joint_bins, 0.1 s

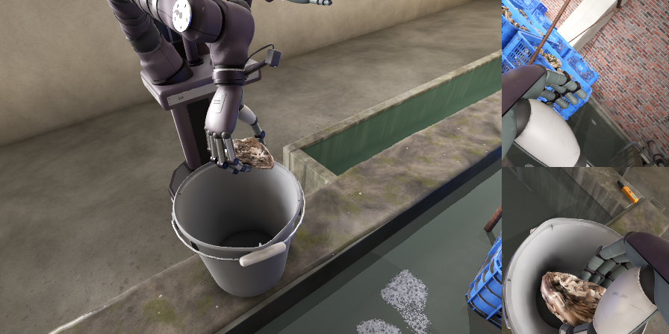R joints 1 50 7 56 131 -62 -89, 770 -180 335, 11 32 -94, 38 -89 -25, 51, tips 15 7 140, 21 71 141, 4 74 141, -12 76 136, -27 74 120. L joints -23 -11 0 147 30 -48 43, 529 146 573, 78 -62 -8, -62 -78 -9, 114, tips 15 24 137, 21 -109 141, 4 -109 141, -13 -110 136, -28 -111 118. Torso joints 500. Camera 1179 -396 685, -69 35 -64, 52 85 -9

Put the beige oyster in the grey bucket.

131 128 126 127 132 132 121 79 128 128 128 128 128 128 128 128 128 128 128 128 128 128 128 128 128 128 128 128 128 128 255 128 128 128 128 128 128 128 128 128 128 128 128 128 128 128 128
